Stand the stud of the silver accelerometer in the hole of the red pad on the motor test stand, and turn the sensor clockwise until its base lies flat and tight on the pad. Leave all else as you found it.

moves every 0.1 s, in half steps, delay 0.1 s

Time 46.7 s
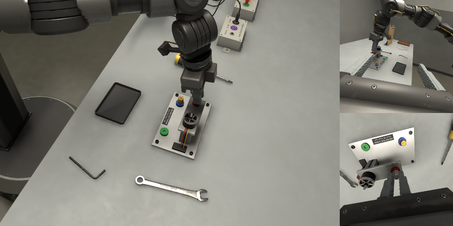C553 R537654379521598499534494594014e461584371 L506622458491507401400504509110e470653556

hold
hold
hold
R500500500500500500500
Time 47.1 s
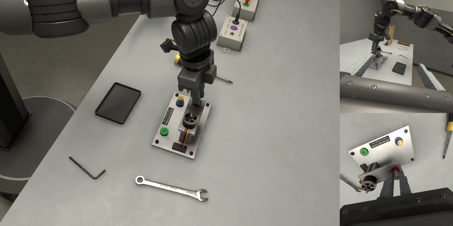C553 R537654379521598499543492590014e461585371 L506622458491507401400504509110e470653556

hold
hold
hold
R500500500500500500516
hold
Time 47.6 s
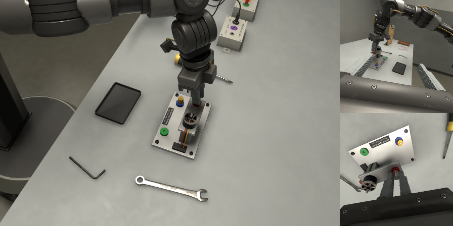C553 R537654379521598498543492590014e461585372 L506622458491507401400504509110e470653556

hold
hold
R496494502502500500520
R492482504504500500500
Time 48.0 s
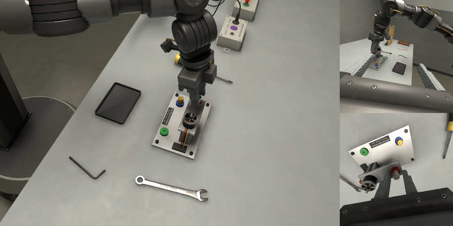C553 R537654379521598498543492590037e461585372 L506622458491507401400504509110e470653556

R486468503502500498500e486466471
R474456501500500492500e471452434
R462448500499500484500
R454450500501500476500
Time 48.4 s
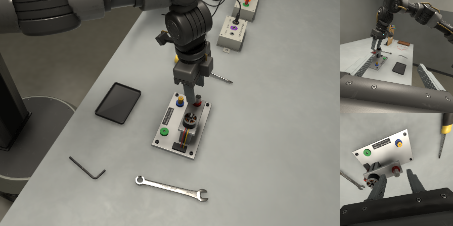C553 R533647380524597499543490590050e459579365 L506622458491507401400504509110e470653556

R450460499501500476500
R456472502501500480500
R468486502501500486500
R484494503
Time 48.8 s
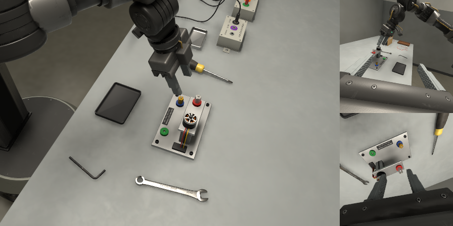C553 R524640379539592499541483590050e449574346 L505622458491507401401504509110e470653556

hold
hold
hold
hold
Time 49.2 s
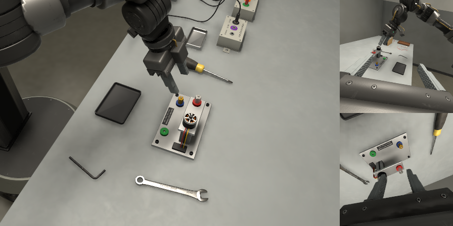C553 R523639380540591499541482589050e448574342 L506622458491507401400504509110e470653556

hold
hold
hold
hold
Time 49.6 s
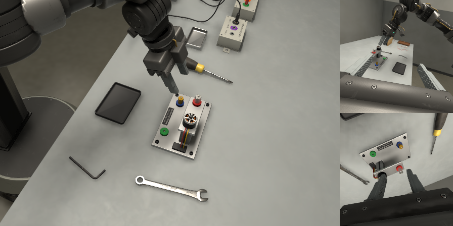C553 R523639380540592499541483589050e448574342 L506622458491507401400504509110e470653556

R500500500
hold
hold
hold
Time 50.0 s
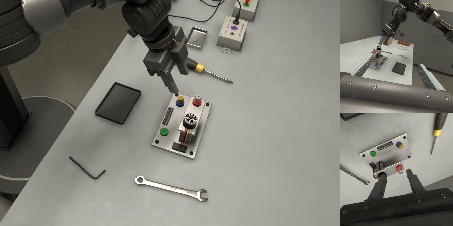C553 R523640380540592499541483589050e448574342 L506622458491507401400504509110e470653556

done
